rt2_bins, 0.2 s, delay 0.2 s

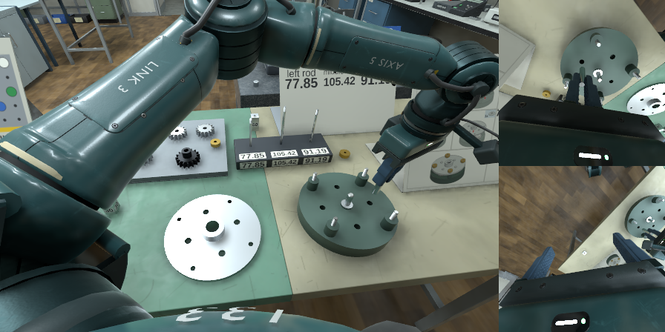R 382 -291 334, 0 0 -100, 0 100 0, 110. L 505 -19 113, 4 9 -99, -86 51 1, 10. Base. Head 30 43. Camera 101 42 442, 63 37 -69, 51 -86 0

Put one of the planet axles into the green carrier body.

0 128 128 128 128 128 128 0 128 128 127 128 128 128 254 128 128 128 128 128
